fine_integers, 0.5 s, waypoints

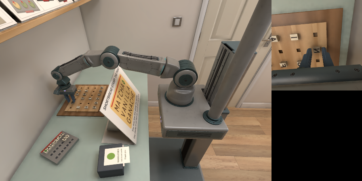R 767 -61 50, 1 0 -100, 100 2 1, 26. Base. Camera 265 620 710, 6 -77 -64, -100 -5 -3
76714,-6107,5012,21986,22374,89,2590,0,0,0

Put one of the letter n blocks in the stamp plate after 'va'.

76697,-6102,3324,21996,22357,84,2590,19,0,1
